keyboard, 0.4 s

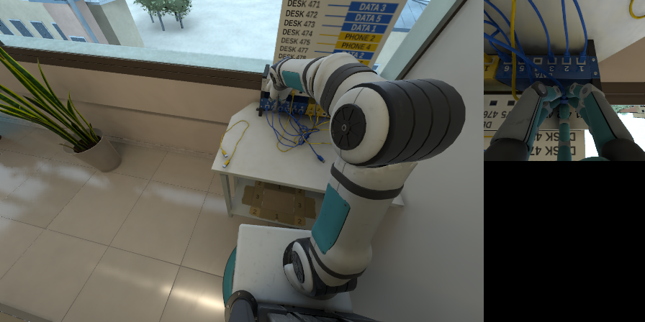R 172 440 713, 14 73 67, -45 -55 70, 17, tips 0 -14 146, 12 -4 146, 8 9 146, -13 19 146, -13 -5 146. Base. Camera 616, 0 81 59, 100 0 0

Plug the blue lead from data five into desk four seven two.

> d1 r1 w5 i3 l1 x15 thumb 0 4 -3 index -5 2 -5 middle -4 -5 -5 ring 4 -5 -4 little 5 2 -5
